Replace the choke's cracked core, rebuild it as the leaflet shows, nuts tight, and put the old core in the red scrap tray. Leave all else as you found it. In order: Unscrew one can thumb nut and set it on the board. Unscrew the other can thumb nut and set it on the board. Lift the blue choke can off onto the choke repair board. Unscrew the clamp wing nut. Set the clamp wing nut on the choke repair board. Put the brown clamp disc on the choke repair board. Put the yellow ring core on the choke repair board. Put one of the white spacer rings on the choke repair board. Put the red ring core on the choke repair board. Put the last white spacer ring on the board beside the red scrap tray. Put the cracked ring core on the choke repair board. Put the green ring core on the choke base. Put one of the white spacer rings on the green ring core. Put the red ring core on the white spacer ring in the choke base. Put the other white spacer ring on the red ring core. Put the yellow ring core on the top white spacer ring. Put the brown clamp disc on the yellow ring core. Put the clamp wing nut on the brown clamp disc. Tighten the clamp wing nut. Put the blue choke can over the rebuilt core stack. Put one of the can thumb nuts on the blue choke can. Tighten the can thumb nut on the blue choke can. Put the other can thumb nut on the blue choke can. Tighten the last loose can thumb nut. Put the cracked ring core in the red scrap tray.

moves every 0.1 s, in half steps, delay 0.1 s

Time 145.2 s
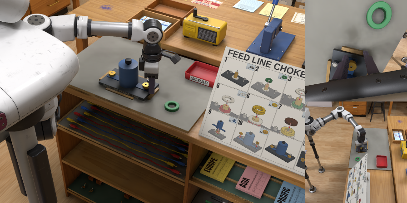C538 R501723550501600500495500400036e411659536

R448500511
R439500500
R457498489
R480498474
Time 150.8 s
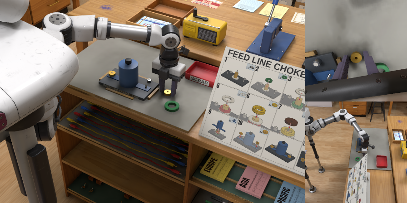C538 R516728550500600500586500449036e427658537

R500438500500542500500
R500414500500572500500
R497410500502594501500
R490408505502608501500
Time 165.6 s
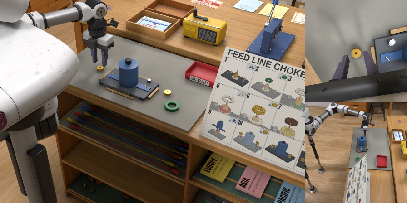C538 R451717588500600500586500449037e384659527

R513394488
R528402477
R548424460
R564448444
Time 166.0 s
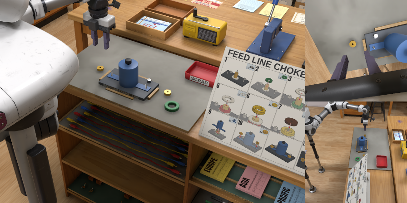C538 R456698583500600500586500449040e387649526

R577474432
R580490426
R581504428
R575512432
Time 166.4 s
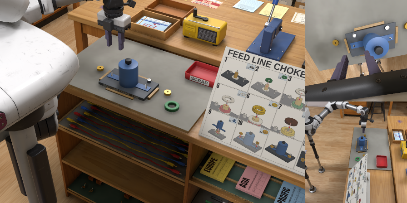C538 R472694569500600500586501449040e392645527

R556524451
R533532471
R513538488
R504536495498500499470
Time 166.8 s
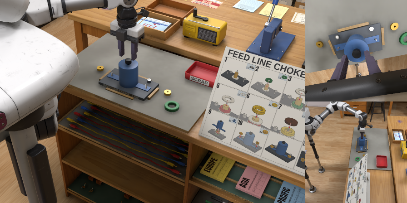C538 R480700562500600500586501449040e396647529

R500524500
R499512502
hold
hold
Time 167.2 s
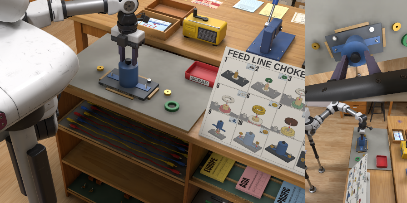C538 R480704562500600500586500449028e396649529

hold
hold
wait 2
R500472500
R500446500
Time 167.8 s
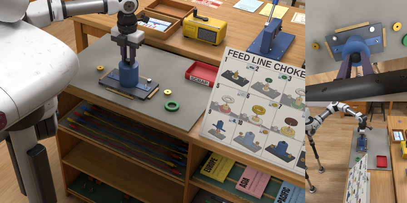C538 R480702562500600500586500449023e396648529

R501424498
R500422500
R502424501
R496432507
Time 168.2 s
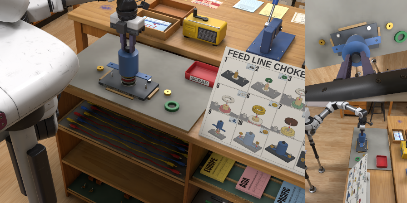C538 R480689562500600500586500449023e397643528

R484448528
R470466556
R456482581
R449492596
